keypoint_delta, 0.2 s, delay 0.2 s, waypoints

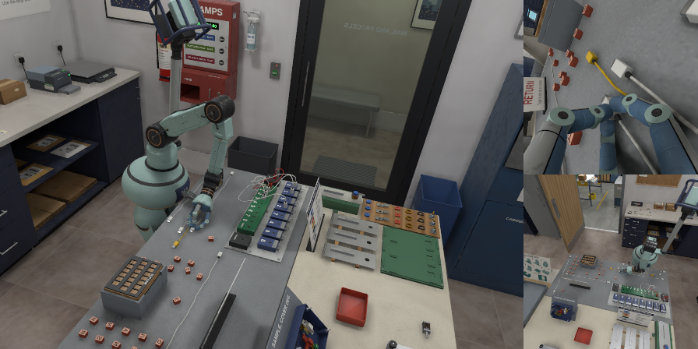R -210 1128 1347, -25 50 -83, 15 87 48, 5, tips 0 -5 142, 13 0 145, -13 2 146. Base. Camera 2023, 4 53 85, 100 -8 0

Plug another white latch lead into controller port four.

R500469500499488493503511506t500514491i470490479m531486476 B500500500
